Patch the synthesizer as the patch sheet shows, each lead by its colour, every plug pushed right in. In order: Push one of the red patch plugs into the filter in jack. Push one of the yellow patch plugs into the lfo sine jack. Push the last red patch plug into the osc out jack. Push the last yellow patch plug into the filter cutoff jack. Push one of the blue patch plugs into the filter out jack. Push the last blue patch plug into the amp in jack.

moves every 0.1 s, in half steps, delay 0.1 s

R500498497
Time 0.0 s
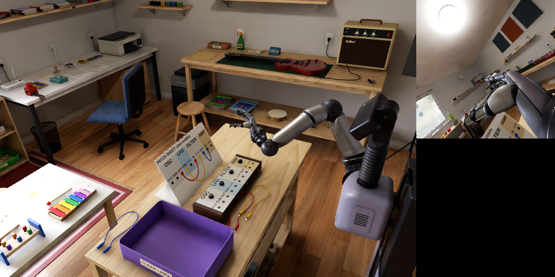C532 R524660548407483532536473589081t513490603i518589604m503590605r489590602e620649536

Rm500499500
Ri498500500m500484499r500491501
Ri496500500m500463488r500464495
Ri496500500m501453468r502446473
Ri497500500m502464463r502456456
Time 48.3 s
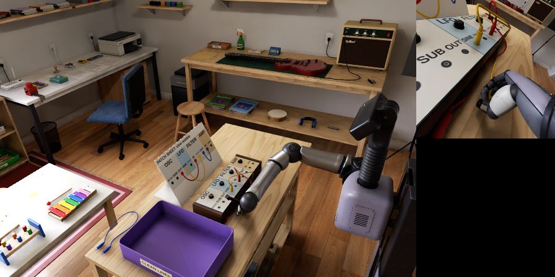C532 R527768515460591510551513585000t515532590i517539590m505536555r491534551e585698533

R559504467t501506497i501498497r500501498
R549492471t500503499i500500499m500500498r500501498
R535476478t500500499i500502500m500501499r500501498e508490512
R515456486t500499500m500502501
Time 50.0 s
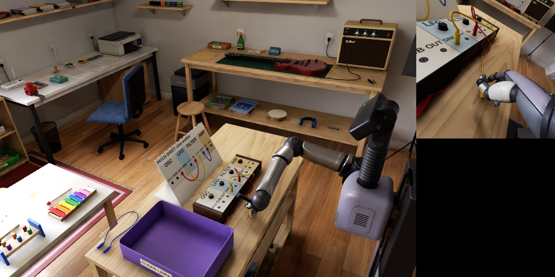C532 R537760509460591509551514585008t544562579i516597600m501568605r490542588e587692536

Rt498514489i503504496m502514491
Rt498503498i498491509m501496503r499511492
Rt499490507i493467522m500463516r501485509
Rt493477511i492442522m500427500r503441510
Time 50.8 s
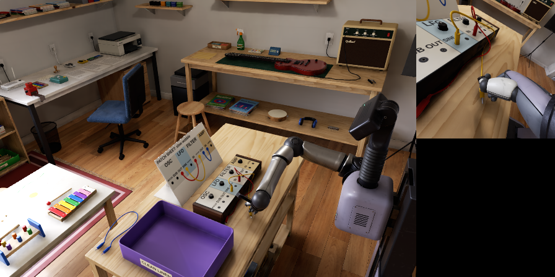C532 R537760509460591509551514585000t531554573i514551607m505539575r491538577e587692536

Rt495494499m500499495r500499494
Rt498499499i500496499m500500496r500500496
Rt499498499
hold
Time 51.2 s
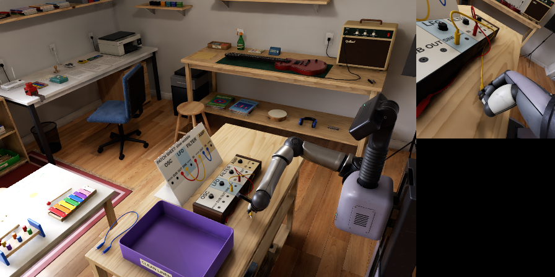C532 R537760509460591509551514585000t520539568i514542605m505536564r492533557e587692536

R485500502503504497500t499499500m500500499
R461500508507508492500i500499500
R437502514508512488500t499500500
R423502518510514485500
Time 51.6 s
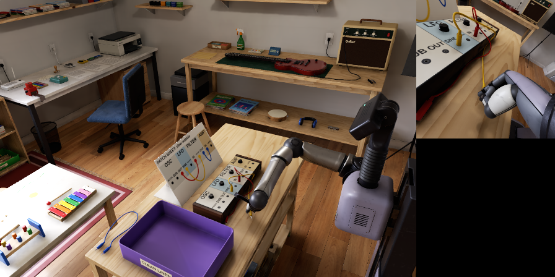C532 R534760510462592511553512584000t518537568i514541605m505537563r492534556e586693534

R425504519509514487500
R433506518509512489500
R453512514507508492500
R469516510
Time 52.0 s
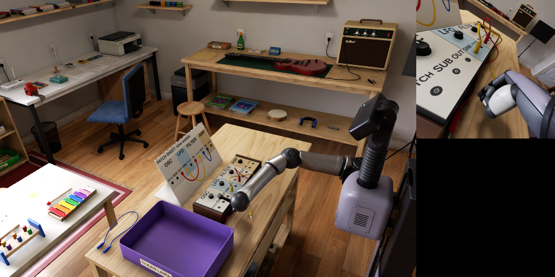C532 R521761514472594519561502579000t518537568i514540605m505537562r492534556e580699522

R483520504
R490520499
R494514489
R495506482
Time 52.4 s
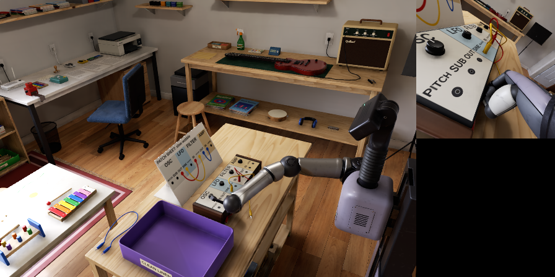C532 R517765515474594521562500578000t518537568i514540605m505537562r492534556e579704516

R494500476
R494500473
R494500473
R497500476
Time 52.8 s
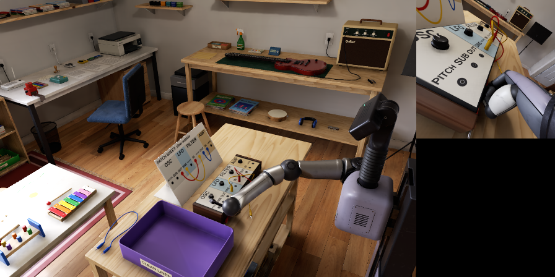C532 R516766511473594521562500578000t518537568i514541605m505537562r492534556e578705511

R499500483
R499500492
hold
Ri500499500
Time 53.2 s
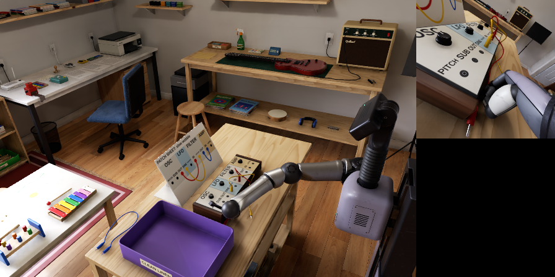C532 R515766508473594521562500578000t518537568i514541605m505537562r492534556e578706508

hold
hold
hold
hold
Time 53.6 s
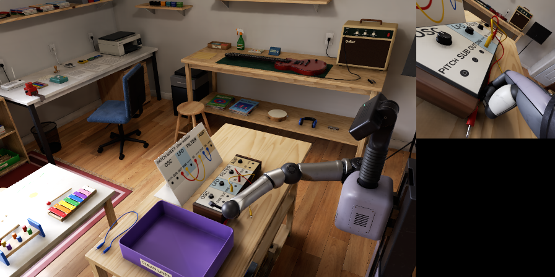C532 R515766508473594521562500578000t518537568i515540604m505537562r492534556e578706508

R504500495
R508500488
R513500482
R519500479i500501500
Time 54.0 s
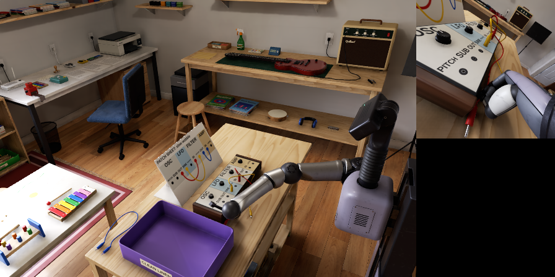C532 R515766507473594521562500578000t518537568i515539604m505537562r492534556e578706508

R527500476
R534500474i500502501
R538500475
R539500473
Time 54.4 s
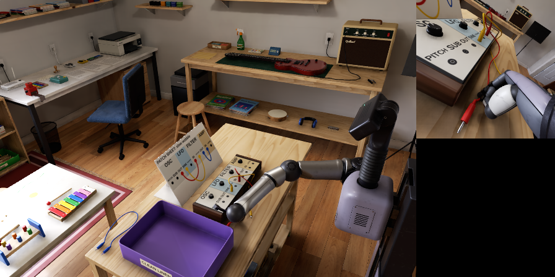C532 R520766503473594521562500579000t518537568i515538604m505537562r492534556e578705510

R538500475i499503501
R537496476
R526480488500498500500i499503501
R514466502500494500500
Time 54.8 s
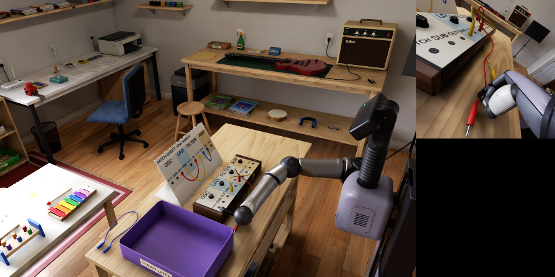C532 R527766499473594521562500579000t518537568i514541605m505537562r492534556e579702513

R508462509500482500500i500499500e508450521
R506466511500470500500
R508472509500462500500
R509474508500458500500
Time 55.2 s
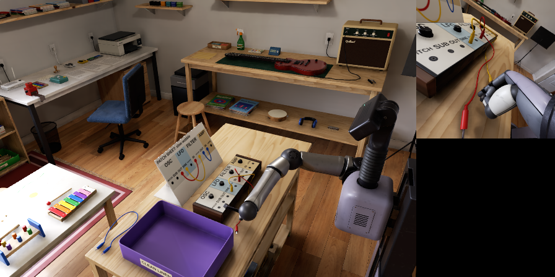C532 R528759500470594518551500586000t518537568i514541605m505537562r492534556e580695517

R509476508500458500500
R508476509500458500500
R506478508500460500500
R506480505500466500500
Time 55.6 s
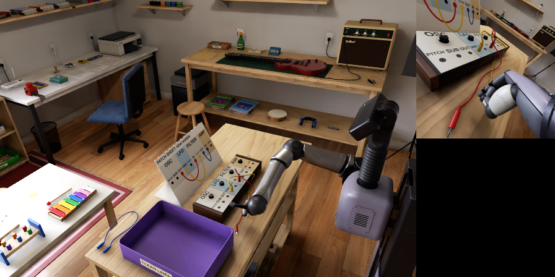C532 R529755501467594509527500596000t518537568i514540605m505537562r492534556e583688524

R505486504500478500500
hold
hold
hold
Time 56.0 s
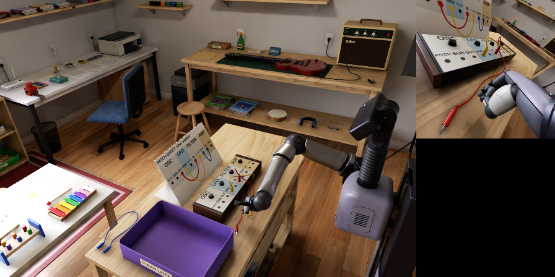C532 R530753502466594505514500599000t518537568i514540605m505537562r492534556e586684529

hold
Rt500500507i499507502
Rt498493525i498523504
Rt496472535i498534502
Rt495457529i499539498
Rt497461514
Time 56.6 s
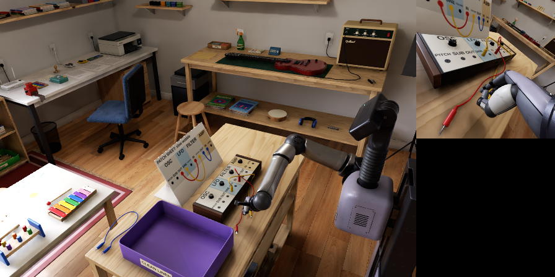C532 R530753502466594505515500599004t516531590i513559608m505537562r492534556e586684529

Rt499475501
Rt500489498i501509498
hold
Ri500503499
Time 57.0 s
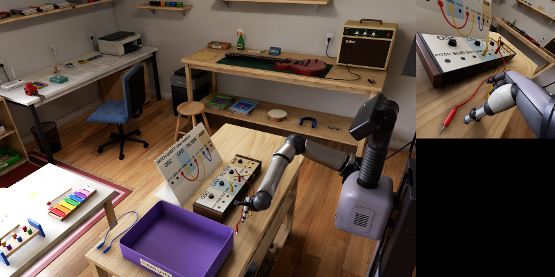C532 R530753502466594505515500599057t513492604i513586605m505537562r492534556e586684529

hold
hold
hold
R500502497502496504500t500508501i500494502
R498504499503490508500t500512497i500489497
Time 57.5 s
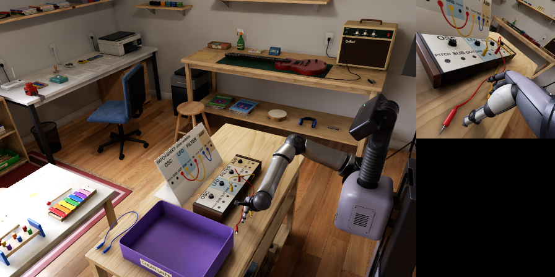C532 R530753502466594505515500599061t513490603i513589604m505537562r492534556e586684529

R497506500505482515500t500515491i500488496
R497508503507474519500t500512487i500488488
R499510502506466524500t500510489i500490488
R497510503506462524500t500511494i501490492
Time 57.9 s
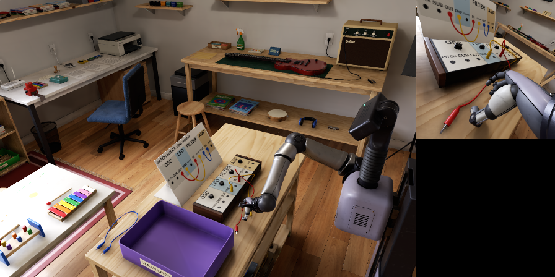C532 R529755502457590503503498600035t514507595i513572597m505537562r492534556e587683530

R499508504504460522500t500511498i501490497
R499508504503460518500t500505499i501490499
R499506504502458515500t500502500i500495500
R498504506502456513500i500496500
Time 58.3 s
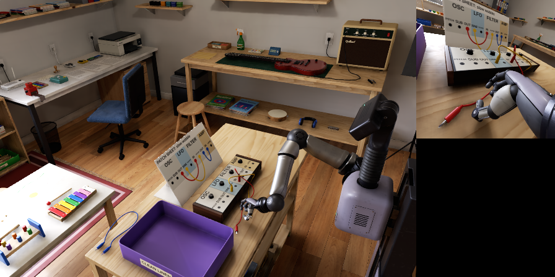C532 R528756503446584493478494597019t513517591i514560592m505537562r492534556e590682535

R496504505502454510500i500498500
R496502505501454508500t500502500
R496500502502454507500t501504500
R496500502502454504500t501505498i501494498m500500499r500500499
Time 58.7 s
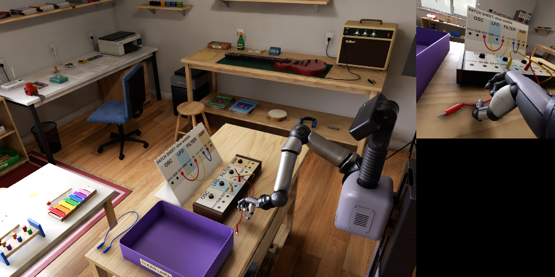C532 R527757503444580478452491587017t513518591i514558592m505537562r492534556e594680541

R496500499504454501500t501503500i500499500m501500500r500501500
R495500496504454498500t501504498i501495498m500500499r500500499
R494500495507454495500t500500501i499502501m500500501r500500501e524496527
R492502493508454494500t500499500e521494521
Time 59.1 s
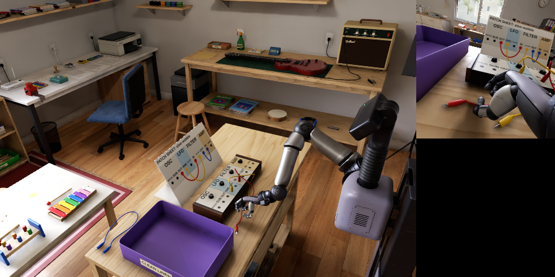C532 R526757503452581465429489570010t514523590i515554590m505537562r492534555e599679547

R492502493508454491500
R491502492508456491500t500499500
R491502492509456489500i500501500
R491504492511458488500
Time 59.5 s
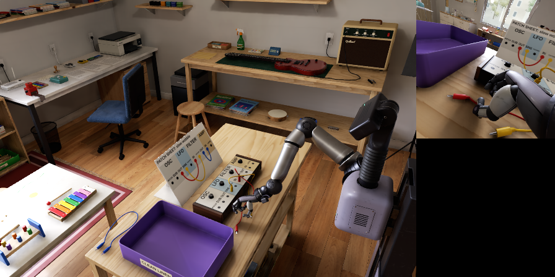C532 R525758501468585458412490547013t514522590i514557592m505537563r492534556e602677549

R490504494513458488500
R491506495515460486500
R491508495518460486500
R494508495518464486500
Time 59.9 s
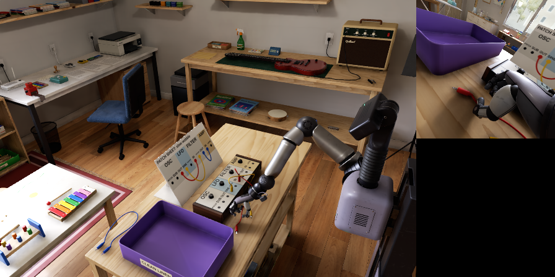C532 R524759501486590459403495522013t514521590i514557592m505537563r492534556e601672545

R494506495515472489500
R495502496511482494500
hold
hold
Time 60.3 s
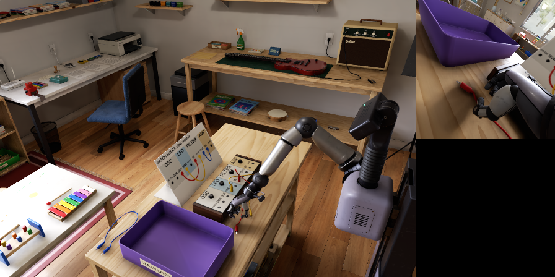C532 R524761500498594465400500505013t514521590i514557592m505537563r492534556e597668536

R501500498501500498500
hold
hold
R498506487
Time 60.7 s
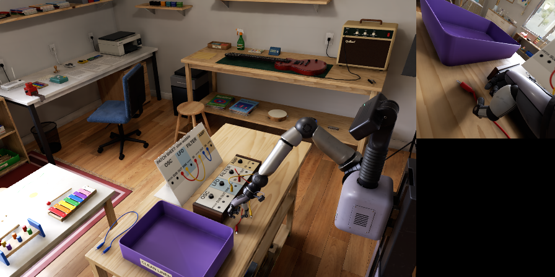C532 R524761500499594466400500505013t514521590i514557592m505537563r492534556e597668534

R493512475
R488522460
R484530454
R488532463
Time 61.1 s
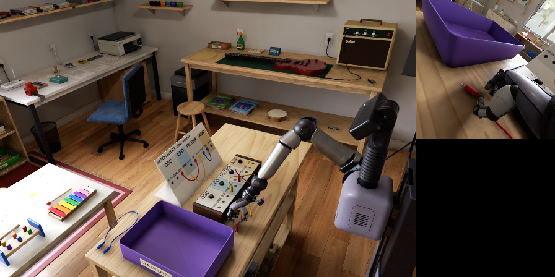C532 R522764496499594466400501505013t514521590i514557592m505537563r492534556e595669532

R494532476499500502500
R498524490
R501518496
hold
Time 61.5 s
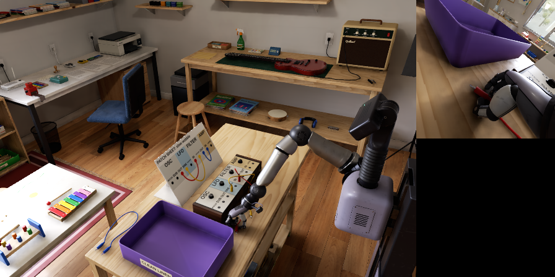C532 R521769492498594465400500505013t514521590i514557592m505537563r492534556e591675531

hold
hold
Rt500505501i500495501
hold
hold
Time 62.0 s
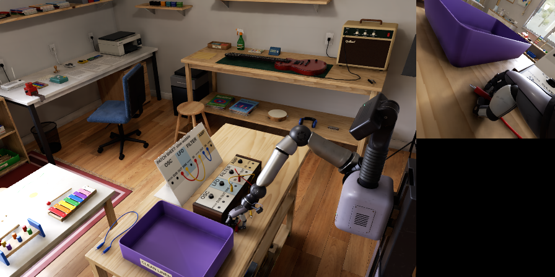C532 R521769492498594465400500505011t515523590i514555591m505537563r492534556e591675531

Ri501495500
Ri501495500
Rt500499500i501495500
Rt499496500i500495500
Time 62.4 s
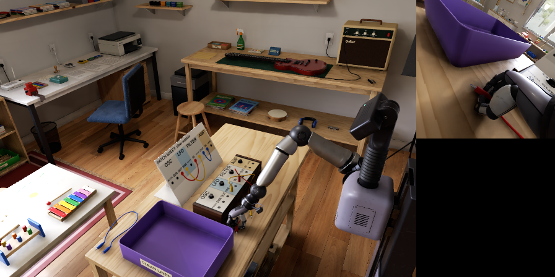C532 R521769492498594465400500505005t515526590i515550592m505537563r492534556e591675531

Rt500499500i500499500
Rt500510496i501492495m500500498r500500498
Rt502521490i504485489m500500497
Rt503525484i505480483r500500497
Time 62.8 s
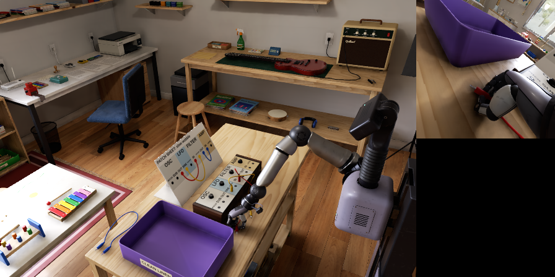C532 R521769492498594465400500505002t515527589i516546590m505537562r492534555e590675531

Rt503523486m500500497
Rt503523486i505479484r500500498
Rm500500497r500500498
R501494498r500500498
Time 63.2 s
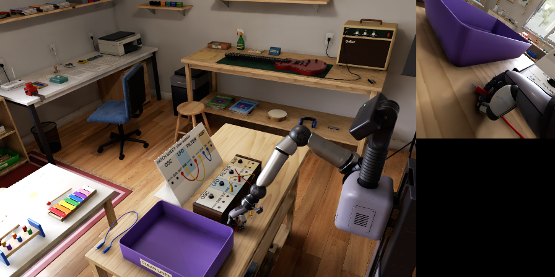C532 R521769492498594465400500505000t515529589i516547590m505537558r492534552e590676531

R501480498
R501464498t503521486i505479484m500500497r500500498
R501454498t503518489i504483488r500500498
R501460498t502513492i503486491r500500498
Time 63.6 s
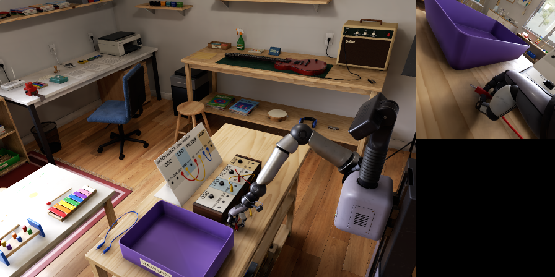C532 R521766492498594465400500505000t515529589i516546591m505537555r492534550e591673530

Rt501510495i502489494m500500498r500501498
Rm500501498r500501498
Rt502511495
hold
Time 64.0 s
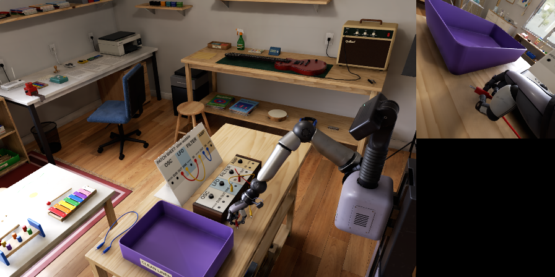C532 R521762492498594465400500505001t514528590i516546591m505537553r492535548e593669528

Rr500501499
R500496500503500503500
R502490501507500504500
R502482504515498510500
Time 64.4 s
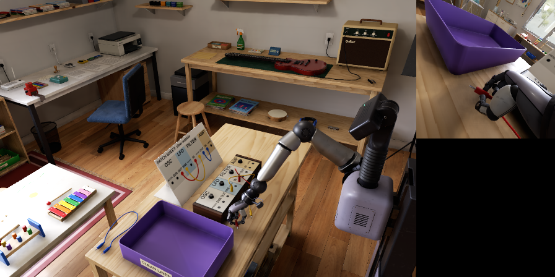C532 R521762492498594466400499505002t515528590i516546591m505538552r492536547e593669528

R501474508524498516500
R497468516532496521500
R496466523538496523500
R493466526538494523500
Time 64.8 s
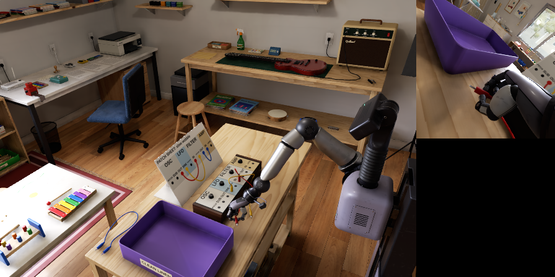C532 R520757495489598481401489502002t515528590i516546591m505538552r492536547e595664525

R490468529540494522500
R489470533540494522500e510478471
R490470536541494520500e510482471
R492470536541494520500
